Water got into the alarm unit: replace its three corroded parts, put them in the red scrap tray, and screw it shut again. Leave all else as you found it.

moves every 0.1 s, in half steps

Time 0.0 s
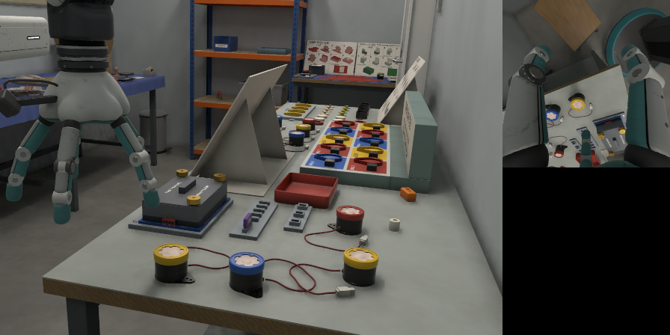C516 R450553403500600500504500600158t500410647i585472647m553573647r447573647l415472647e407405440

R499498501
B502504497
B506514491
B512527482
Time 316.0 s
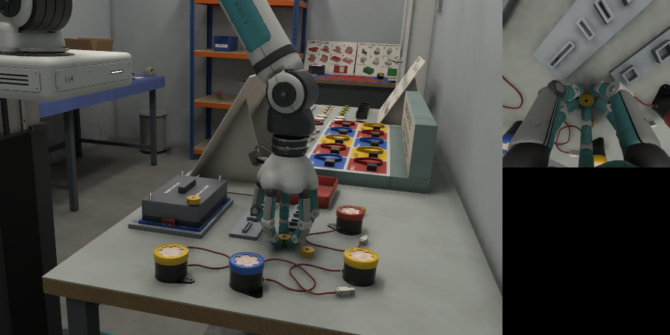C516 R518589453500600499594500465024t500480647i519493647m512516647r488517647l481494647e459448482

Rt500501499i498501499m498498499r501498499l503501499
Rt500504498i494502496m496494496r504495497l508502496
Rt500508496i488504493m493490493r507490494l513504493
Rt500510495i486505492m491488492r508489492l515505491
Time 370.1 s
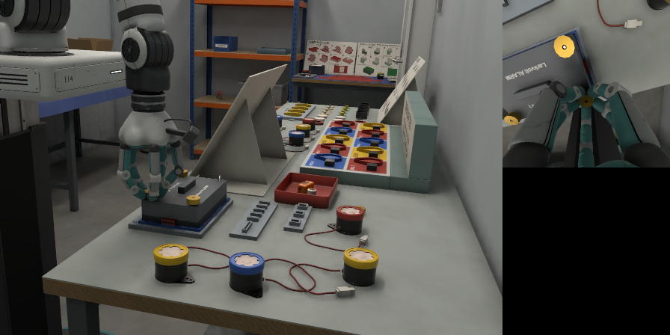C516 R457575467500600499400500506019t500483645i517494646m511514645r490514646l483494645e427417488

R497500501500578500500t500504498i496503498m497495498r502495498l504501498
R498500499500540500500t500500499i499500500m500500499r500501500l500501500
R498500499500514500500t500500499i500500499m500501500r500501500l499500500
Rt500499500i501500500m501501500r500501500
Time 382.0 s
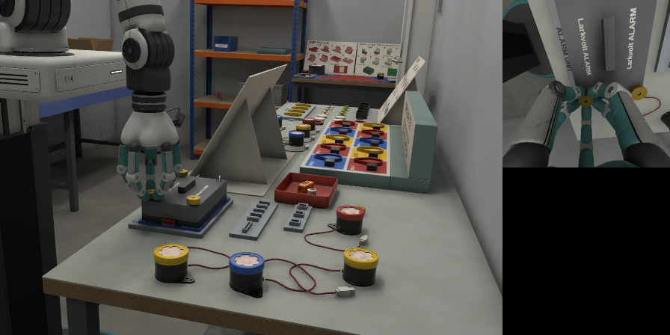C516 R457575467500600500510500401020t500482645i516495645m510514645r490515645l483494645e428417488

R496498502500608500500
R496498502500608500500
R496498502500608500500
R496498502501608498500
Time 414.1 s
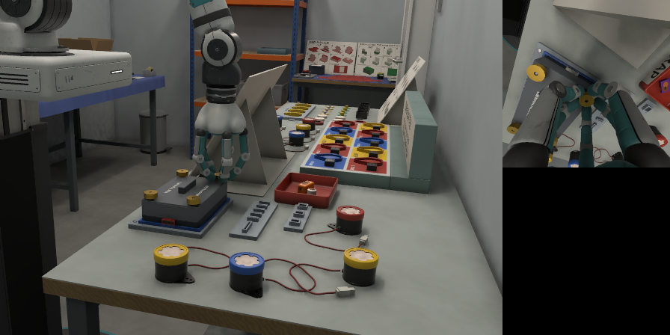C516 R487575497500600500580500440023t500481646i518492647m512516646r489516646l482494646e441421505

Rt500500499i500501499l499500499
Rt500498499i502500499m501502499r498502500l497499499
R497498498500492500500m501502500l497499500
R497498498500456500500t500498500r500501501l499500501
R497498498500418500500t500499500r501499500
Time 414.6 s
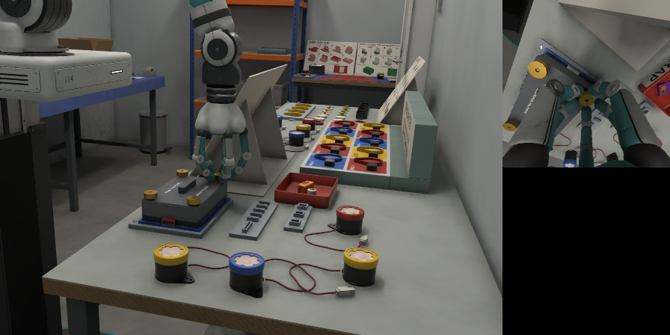C516 R487575497500600500587500452027t500479645i520492646m513518645r487518645l479493646e441421505

R497498501500400500500i501500500r500499500
R497498501500396500500t500499501i502500501r499500501l499500500
R498500499500394500500
R498500499500394500500t500499501m501501501r499501501
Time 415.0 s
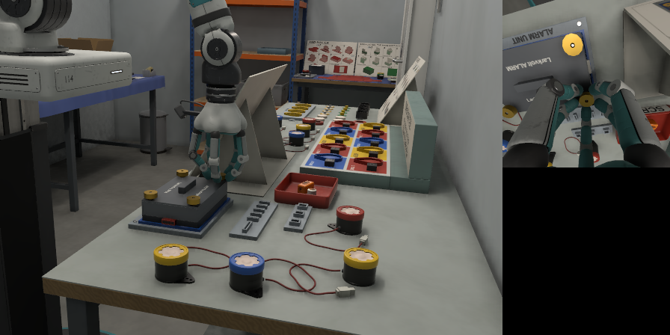C516 R487575497500600500597500525028t500478646i521492646m513518646r487518646l479493646e441421505

R498498499500394500500t500499500
R498498499500394500500t500499500
R497498498500394500500l499500500
R497498498500394500500
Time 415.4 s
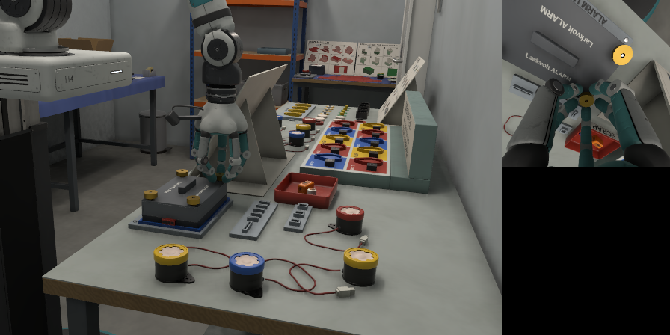C516 R487575497500600500560500580030t500477646i522492646m514519646r487518647l479493646e442421505

R498498499498394499500
R498498499498394499500
R497498501500394500500
R498498499500394500500t500501500i499501500m499499500r501499500l501500500
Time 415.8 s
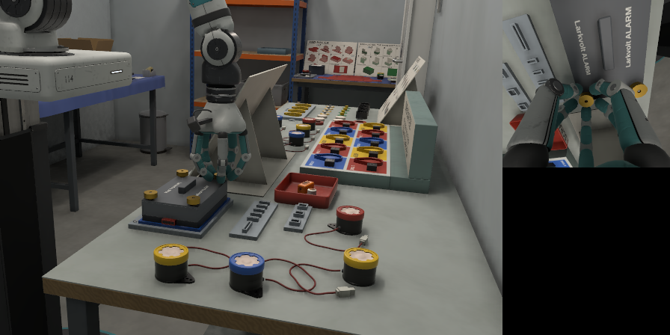C516 R487575497500600500476500597030t500477646i522492646m514519646r487518647l478493646e441421505

R498500499500394500500t500505500i496502500m497496500r503496500l504501500
R498500499500402500500
R498498499500442500500t500505500i495502500m497496500r503496500l504501500
R497498498500490500500t500501500i499500499m499499499r501499499l501500500
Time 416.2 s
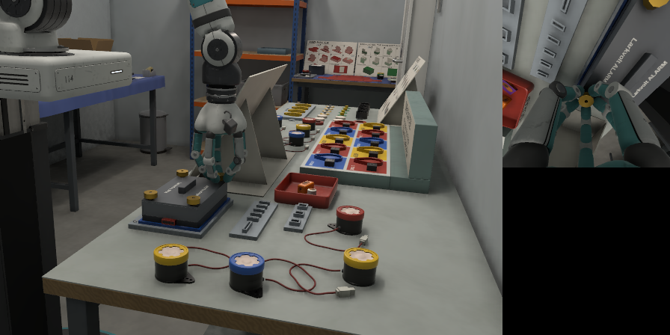C516 R487575497500600500423500564023t500481647i518494647m511516647r488516647l481494646e442421505

R497498498500542500500t500504498i494502496m496494496r505494496l505502497
R497498498500582500500t500508495i488503493m493490493r509489492l511504494
R498498499500600500500t500510494i487504493m492488492r510487491l514504492
R498498499500604500500m492489493l513503493
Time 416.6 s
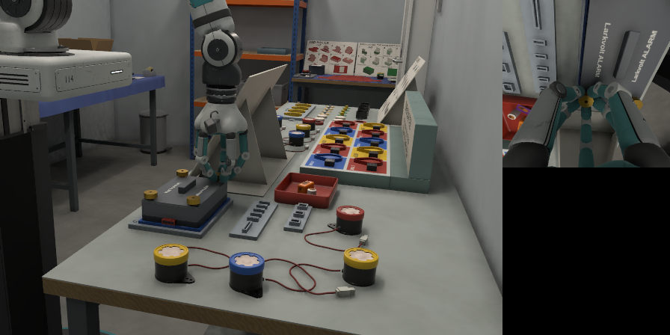C516 R487575497500600500462500592020t500482646i516494645m511514646r489515646l482495645e442422505

R498496499501604498500m491490493
R497496498501604498500i488505494l512502494
R497496498500604500500m490491493l512501494
R498498499500604500500
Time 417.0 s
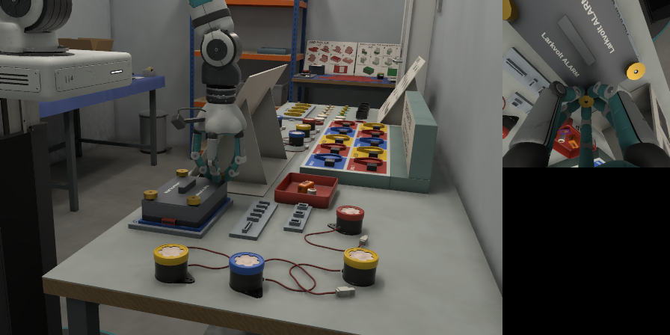C516 R487575497500600500536500593020t500482646i516494646m511514646r489515646l483495645e441421505

R498498499500604500500
R498496499500604500500
R497496498500604500500
R497496498500604500500
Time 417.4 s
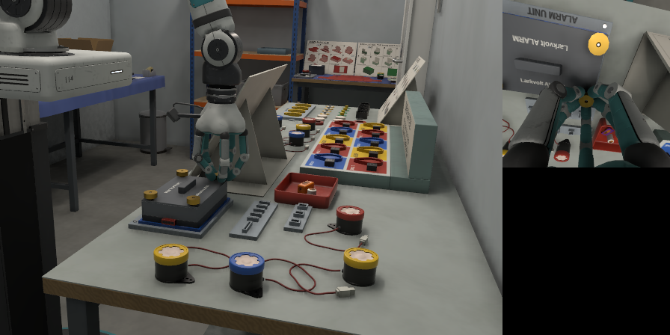C516 R487575497500600500591500542020t500482646i517495646m511514646r489515646l483495645e442422505

R497498498500604500500
R498498499499604497500
R498496499499604497500
R497496498500598500500t500507497i490503495m493493495r507491495l508502496
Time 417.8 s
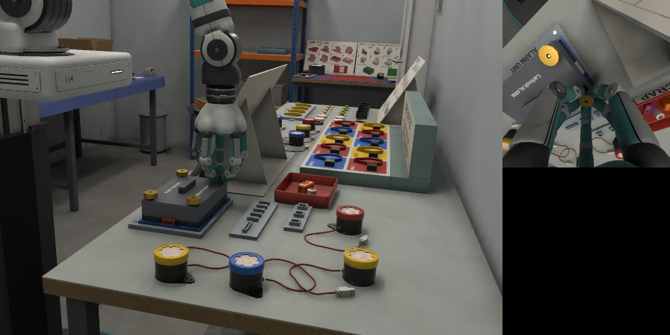C516 R487575497500600499595499468020t500482646i517495646m511514646r489514646l483494645e441421505

R497496498500566500500t500502499i497501498m498497498r502497498l503501498
R497498498500528500500t500499500i501500500m501500500r500501500l499500500
R497498498500508500500m500501500
Rm500501500r499500500
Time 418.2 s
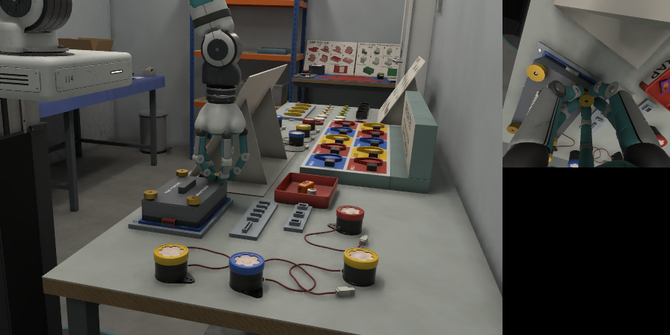C516 R487575497500600499580500440023t500481646i519494646m513515646r489516647l482494646e442421505

Rt500499500i500500499r499500500l499499500
R498498499t500498500i502500500m500502500r498502500l498499500
R498498499500492500500t500498499i502500499m500502499
R498498499500456500500i501500500l499500500
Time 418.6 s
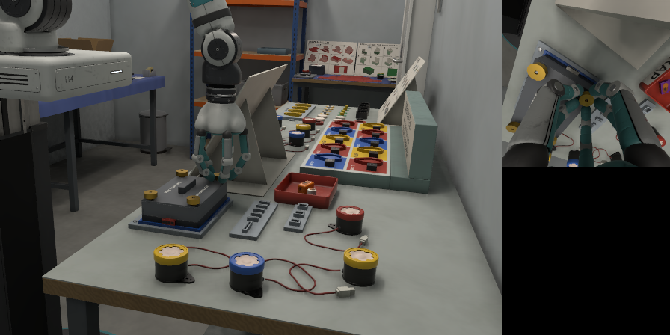C516 R487575497500600499584500445027t500479646i520494646m512517646r487517646l480494645e441421505

R498498499500418500500t500499500i502499500m501501500l499500500
R498498499500398500500t500499501m501501501r500501500l498499501
R498498499500394500500t500499501m501501501
R498498499500394500500t500499501
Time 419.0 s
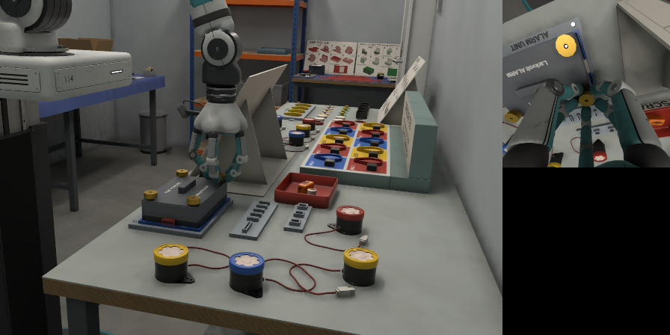C516 R487575497500600499599500515029t500477646i522493646m513518646r487518647l479493646e441421505

R498498499500394500500
R498498499500394500500m500501500l499500500
R498500499500394500500i500500501r499501500
R498500499500394500500
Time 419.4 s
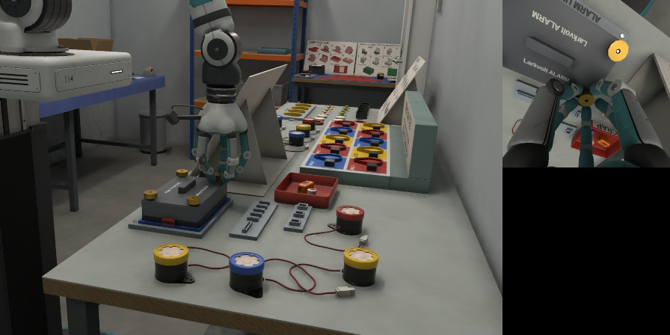C516 R487575497500600500567500574030t500477647i522493646m513519646r487518647l478493646e441421505

R498498499500394500500
R497498498500394500500
R497498498499394502500
R498498499499394502500
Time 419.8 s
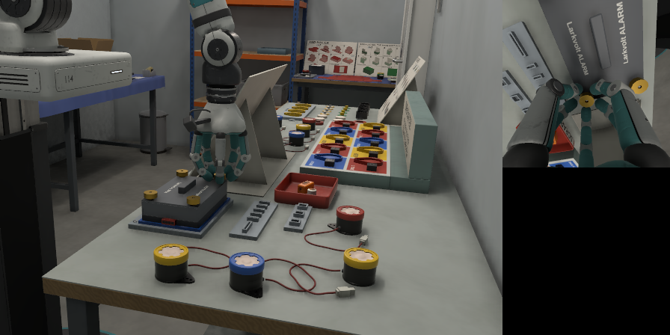C516 R487575497500600500486500599031t500477647i522493647m513519646r486519647l478493646e442422505

R500498500500394500500t500502500i497501500m500499500r501499500l501500500
R497498501500394500500t500506500i494502500m498496500r503496500l504501500
R496498499500402500500
R497498498500440500500m497496500r503496500l504502500
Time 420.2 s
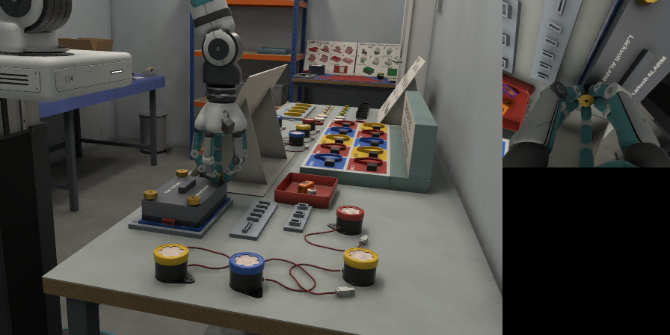C516 R487575497500600499424500565023t500481647i518495647m512516647r488516647l481494646e442421505

R498498499501490498500t500502499i496501498m499498499r502498499l502501499
R498500499501544498500t500506496i491502495m496495496r505494495l507502496
R498500499500582500500t500508496i489503494m494492495r507491494l509503495
R498498499500600500500t500508496i489504494m493493495r506491494l509502495
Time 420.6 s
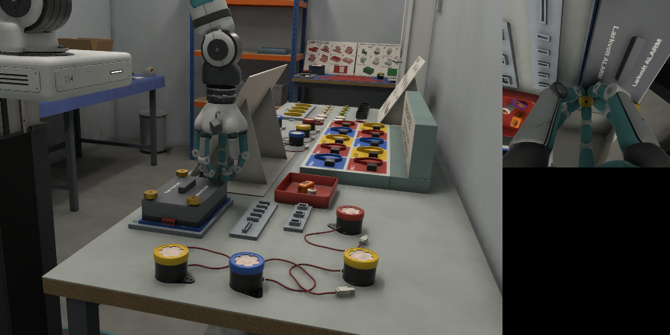C516 R487575497500600500453500588020t500483646i516494646m512514646r489515646l482495646e442422505

R498496499500604500500t500508496i488504493m492492494r506490494l510502494
R498498499500604500500t500509495i487505492m491491493r507489493l512502494
R498498499500604500500i486505492r508488492l512502493
R500496500499604497500t500509495
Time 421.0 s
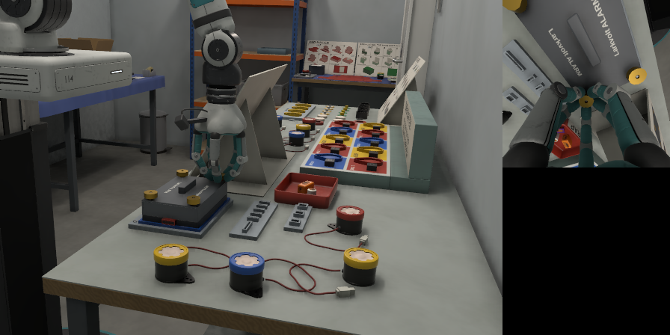C516 R487575497500600500527500596020t500483646i516495646m511514645r489515646l483495645e442422505

R500496500499604497500
R499496497501604498500
R499496497500604500500
R501496498500604500500
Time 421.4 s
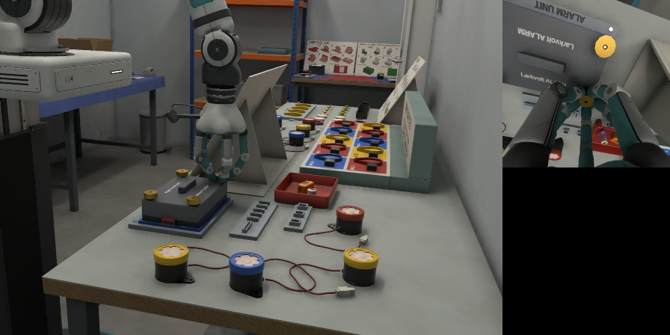C516 R487575497500600499586501551020t500483646i516495646m511514645r489515646l483495645e442422505

R501496498501604498500
R499496497501604498500
R499496497501604498500
R499496497500604500500
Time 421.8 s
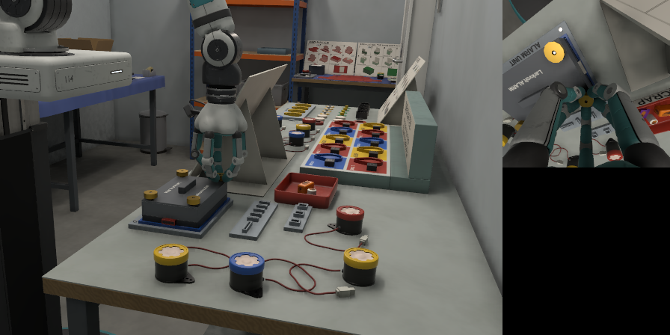C516 R487575497500600500597500477020t500483646i516495646m511514645r489515645l483495645e442422505

R499496497500598500500t500507496i490504494m493494496r506492495l509501496
R499496497498564499500t500503499i497502499m498498499r502497499l503500499
R498496496499530497500t500499500i501500500m501500500r500501500l499500500
Rm500501500
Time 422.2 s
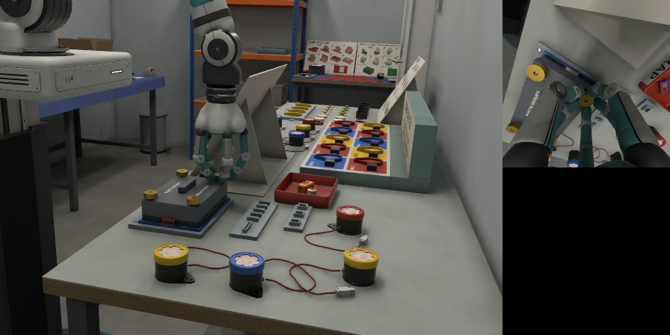C516 R487575497500600500581500441023t500481647i518494647m513515646r489516646l481494646e442421505

Rt500500499i500500499m500501499r499501499
R498498499t500500499i500500499m500501499l499500499
Rt500498499i502500499m501502500r498502500l498499500
R498498499500492500500m501502500r499501500l498499500
R498498499500456500500
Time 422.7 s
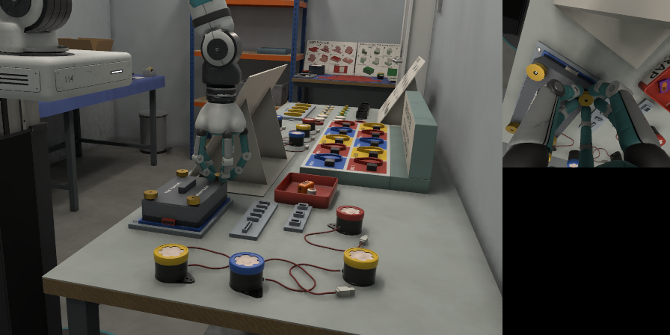C516 R487575497500600500582499443026t500479646i519493646m513517645r487517645l480494645e441421505

R497498498500418500500t500499500i502499500
R497500498499398502500t500498501m500501501r499501501l499500501
R498500499499396502500i502500501m500501501
R497498501500394500500m500501501r499502501
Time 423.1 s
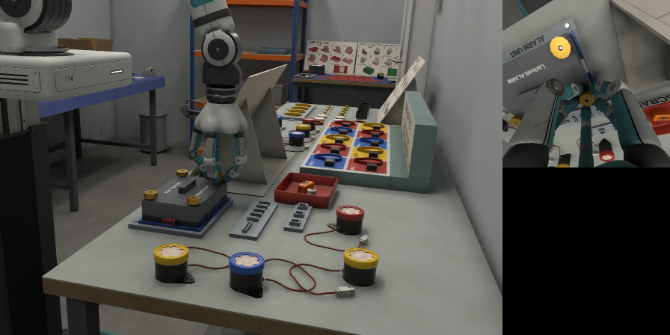C516 R487575497500600499600500506029t500477646i521493646m514518646r487518646l478493646e442422505

R497498501500394500500
R497498498500394500500
R498500499500394500500
R498498499500394500500
